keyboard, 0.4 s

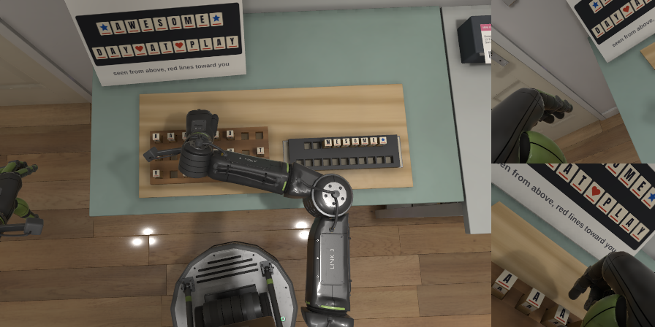R -127 984 235, 0 100 0, -4 0 100, 19, tips 15 23 124, 15 71 126, 7 43 74, -10 40 66, -21 39 60. L -460 817 59, 0 100 0, 20 0 -98, 96, tips 15 12 123, 21 -106 124, 4 -106 125, -13 -107 122, -28 -104 102. Base. Camera 1060, -1 99 15, 100 1 0

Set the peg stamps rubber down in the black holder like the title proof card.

R> f9 x6 thumb 0 4 1 index 0 -6 0
